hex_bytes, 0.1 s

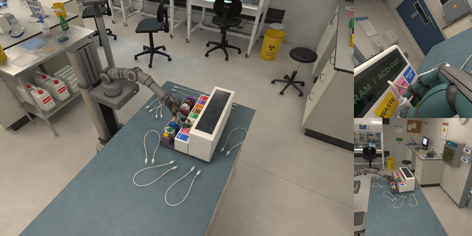R 72 977 880, 89 18 -42, -43 0 -90, 8, tips 12 30 104, 20 50 105, 5 51 105. Base. Camera 1977, -1 72 69, 100 1 0

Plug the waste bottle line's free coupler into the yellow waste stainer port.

7D6802804800800800FFF8098467D47F57E27F27FD7DD7E7800800800
